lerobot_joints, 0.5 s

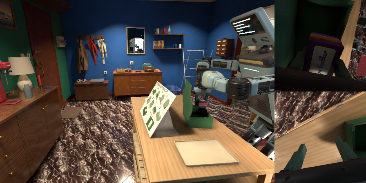R joints 113 51 -99 123 -91 84 -108, 399 -211 970, 0 0 -100, 0 100 0, 70. L joints 100 16 -86 97 -98 93 -10, 446 14 954, -1 0 -100, -100 1 1, 55. Torso joints 462. Base. Camera 786 1101 1351, 12 -95 -28, -99 -12 -1
{"right_j1.pos": 113.1, "right_j2.pos": 51.1, "right_j3.pos": -98.6, "right_j4.pos": 123.0, "right_j5.pos": -91.0, "right_j6.pos": 83.9, "right_j7.pos": -108.4, "right_grip.pos": 63, "left_j1.pos": 100.5, "left_j2.pos": 15.6, "left_j3.pos": -85.8, "left_j4.pos": 96.6, "left_j5.pos": -97.8, "left_j6.pos": 92.7, "left_j7.pos": -10.1, "left_grip.pos": 50, "t1.pos": 462.2, "forward.pos": 0.0, "left.pos": 0.0, "turn_left.pos": 0.0}

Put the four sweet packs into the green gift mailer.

{"right_j1.pos": 113.1, "right_j2.pos": 51.1, "right_j3.pos": -98.6, "right_j4.pos": 123.0, "right_j5.pos": -91.0, "right_j6.pos": 83.9, "right_j7.pos": -108.4, "right_grip.pos": 63, "left_j1.pos": 94.1, "left_j2.pos": 13.7, "left_j3.pos": -90.4, "left_j4.pos": 88.3, "left_j5.pos": -104.6, "left_j6.pos": 85.7, "left_j7.pos": -14.8, "left_grip.pos": 41, "t1.pos": 462.2, "forward.pos": 0.0, "left.pos": 0.0, "turn_left.pos": 0.0}
